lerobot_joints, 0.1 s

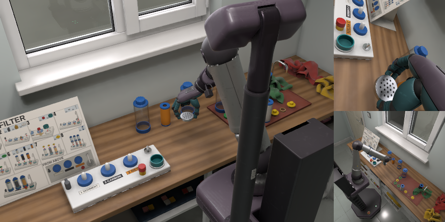R joints -21 26 -45 114 68 60 -117, 472 -1 964, 0 0 -100, 57 82 0, 49, tips 15 13 124, 23 77 125, 6 77 126, -10 43 56, -22 42 51. Torso joints 666. Base. Camera -507 595 1868, 70 -37 -61, -49 -87 -4
{"j1.pos": -21.1, "j2.pos": 25.7, "j3.pos": -44.7, "j4.pos": 113.5, "j5.pos": 67.6, "j6.pos": 59.7, "j7.pos": -117.4, "grip.pos": 51, "thumb_x.pos": 15.1, "thumb_y.pos": 12.8, "thumb_z.pos": 124.4, "index_x.pos": 23.4, "index_y.pos": 76.8, "index_z.pos": 125.3, "middle_x.pos": 6.2, "middle_y.pos": 76.9, "middle_z.pos": 125.6, "ring_x.pos": -10.5, "ring_y.pos": 42.6, "ring_z.pos": 56.1, "little_x.pos": -21.9, "little_y.pos": 41.7, "little_z.pos": 51.1, "t1.pos": 666.4, "forward.pos": 0.0, "left.pos": 0.0, "turn_left.pos": 0.0}

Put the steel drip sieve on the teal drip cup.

{"j1.pos": -28.2, "j2.pos": 23.7, "j3.pos": -41.5, "j4.pos": 118.9, "j5.pos": 70.2, "j6.pos": 53.4, "j7.pos": -118.3, "grip.pos": 36, "thumb_x.pos": 15.4, "thumb_y.pos": 25.8, "thumb_z.pos": 123.3, "index_x.pos": 22.8, "index_y.pos": 71.2, "index_z.pos": 124.6, "middle_x.pos": 6.1, "middle_y.pos": 70.0, "middle_z.pos": 123.8, "ring_x.pos": -10.2, "ring_y.pos": 42.5, "ring_z.pos": 56.1, "little_x.pos": -21.3, "little_y.pos": 41.2, "little_z.pos": 51.5, "t1.pos": 667.5, "forward.pos": 0.0, "left.pos": -0.1, "turn_left.pos": 0.0}
